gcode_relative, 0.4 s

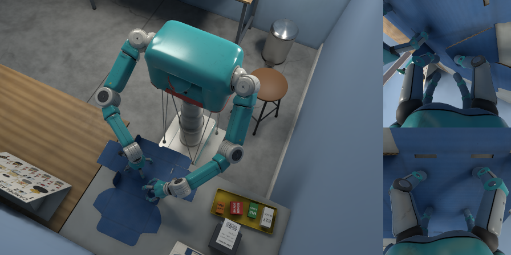R 499 -59 13, 2 1 -100, -76 65 -1, 103, tips 0 -56 123, 64 0 121, 0 61 122, -56 0 123. L 591 54 63, 25 -73 -64, -22 60 -77, 41, tips 0 27 122, 28 0 123, 0 -27 123, -28 0 123. Base. Camera 806 362 1435, -40 -18 -90, -45 89 2

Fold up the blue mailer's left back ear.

T1 G91 G1 X0.0 Y0.0 Z0.0 A0.0 B0.0 C0.0 S83.0
T1 M100 (thumb) 0.0 1.0 0.3
T1 M100 (index) -6.9 0.0 0.3
T1 M100 (middle) 0.0 -5.9 0.7
T1 M100 (ring) 0.5 0.0 1.0
T2 G91 G1 X1.0 Y-8.6 Z-22.8 A0.0 B0.0 C0.0 S40.2
